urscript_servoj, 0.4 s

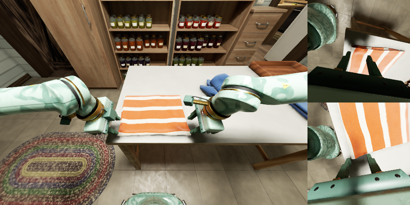R joints 125 51 -116 138 -118 72 -23, 404 -154 62, 17 20 -97, 99 -1 17, 48. L joints 95 54 -84 140 107 -96 25, 399 151 63, 17 -21 -96, 99 2 17, 48. Torso joints 218. Base. Head 0 49. Camera 198 0 428, 66 0 -75, 0 -100 0
servoj([2.1845, 0.8897, -2.0313, 2.4164, -2.0547, 1.2643, -0.3930]) # right
rq_move(144) # right
servoj([1.6655, 0.9482, -1.4607, 2.4350, 1.8675, -1.6807, 0.4333]) # left
rq_move(144) # left
set_torso([0.218])
set_base([0.000, 0.000, 0.0000])
set_head([0.0024, 0.8487])

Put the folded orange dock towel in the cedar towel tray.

servoj([2.2553, 0.8492, -1.9735, 2.3173, -1.8845, 1.3704, -0.2868]) # right
rq_move(114) # right
servoj([1.8233, 0.9074, -1.4849, 2.3835, 2.0759, -1.7449, 0.6787]) # left
rq_move(116) # left
set_torso([0.217])
